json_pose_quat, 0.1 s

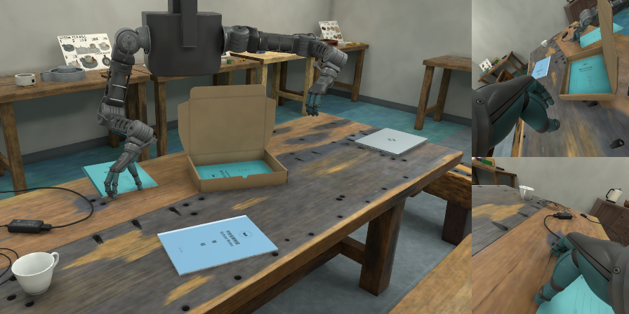R 529 -342 16, 30 8 -95, 40 -91 5, 90, tips 15 -6 125, 21 99 126, 4 99 125, -12 100 121. L 518 394 252, -1 -1 -100, -53 85 0, 34, tips 15 -22 125, 21 -71 126, 4 -71 125, -13 -72 121. Base. Camera 1940 -470 711, -87 33 -38, 35 94 3
{"right": {"position": [0.529, -0.342, 0.016], "rotation": [0.007, -0.965, -0.209, -0.158], "gripper": 0.090, "thumb": [0.015, -0.006, 0.125], "index": [0.021, 0.099, 0.126], "middle": [0.004, 0.099, 0.125], "ring": [-0.012, 0.100, 0.121]}, "left": {"position": [0.518, 0.394, 0.252], "rotation": [0.005, 0.274, -0.962, 0.001], "gripper": 0.034, "thumb": [0.015, -0.022, 0.125], "index": [0.021, -0.071, 0.126], "middle": [0.004, -0.071, 0.125], "ring": [-0.013, -0.072, 0.121]}, "base": [0.000, 0.000, 0.000]}

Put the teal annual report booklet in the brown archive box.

{"right": {"position": [0.517, -0.343, 0.010], "rotation": [0.003, -0.967, -0.204, -0.155], "gripper": 0.088, "thumb": [0.008, -0.004, 0.125], "index": [0.021, 0.098, 0.125], "middle": [0.004, 0.100, 0.125], "ring": [-0.014, 0.098, 0.122]}, "left": {"position": [0.517, 0.395, 0.252], "gripper": 0.033, "thumb": [0.015, -0.023, 0.125], "ring": [-0.013, -0.071, 0.121]}}
